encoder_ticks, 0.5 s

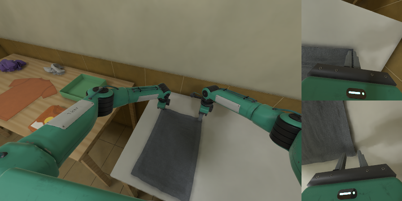R joints 70 21 -95 53 85 -72 -45, 720 -198 841, -6 2 -100, 97 -22 -6, 36. L joints 69 8 -97 48 71 -57 130, 762 54 828, 25 -3 -97, 96 -14 25, 3. Torso joints 753. Base. Head 12 46. Camera 137 15 1545, 68 14 -72, 20 -98 0
2849,2291,970,2649,3013,1233,1541,36,2836,2135,939,2596,2851,1395,3528,3,753,0,0,2048,2180,2570

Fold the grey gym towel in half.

2820,2261,976,2586,3008,1252,1508,36,2836,2134,939,2592,2852,1394,3525,4,753,0,0,2048,2178,2570
